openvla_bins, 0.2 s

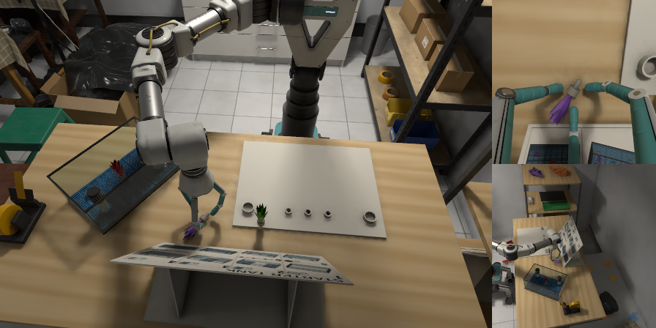R -119 143 861, -1 65 76, 80 46 -38, 40, tips 0 -26 199, 23 13 199, -23 13 199. Base. Camera 795, -2 -62 -79

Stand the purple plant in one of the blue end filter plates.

129 132 133 128 128 128 59 128 128 128 128 128 128 128 128 128 128 128 128
